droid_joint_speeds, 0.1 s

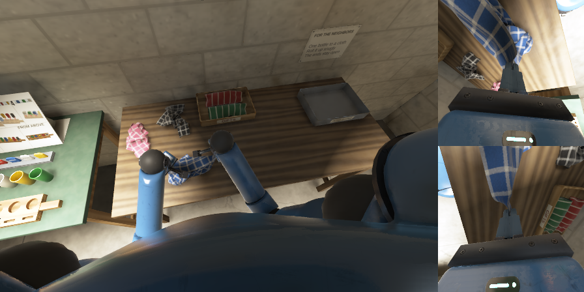R joints -27 -2 123 -8 -105 96, 431 -71 199, 31 1 -95, 91 29 30, 3. L joints -17 -10 131 -5 -104 59, 403 140 199, 31 0 -95, -67 71 -22, 2. Torso joints 797. Base. Camera 94 -12 885, 47 -9 -88, -19 -98 0

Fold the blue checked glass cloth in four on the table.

[0.10, 0.00, 0.40, -0.18, -0.07, 0.23, 0.96, -0.22, 0.22, 0.20, -0.23, -0.14, 0.07, 0.96, 0.000, 0.000, 0.000, 0.00]
